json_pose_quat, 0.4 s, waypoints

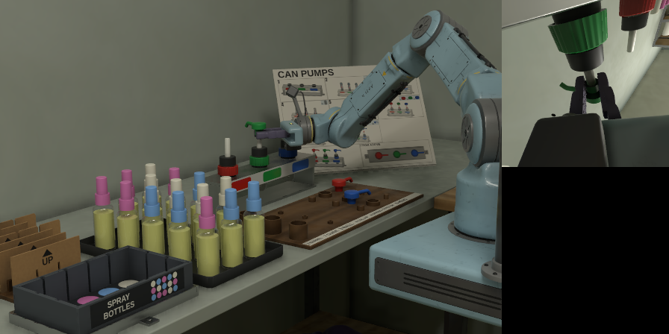R 706 -89 938, 61 79 -3, -79 61 0, 17. Base. Camera -595 1309 1298, 67 -71 -22, -73 -69 -2
{"arm": {"position": [0.706, -0.089, 0.938], "rotation": [0.624, -0.317, 0.643, 0.310], "gripper": 0.017}, "base": [0.000, 0.000, 0.000]}

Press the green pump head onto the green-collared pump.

{"arm": {"position": [0.706, -0.090, 0.937], "rotation": [0.619, -0.323, 0.646, 0.310], "gripper": 0.028}}
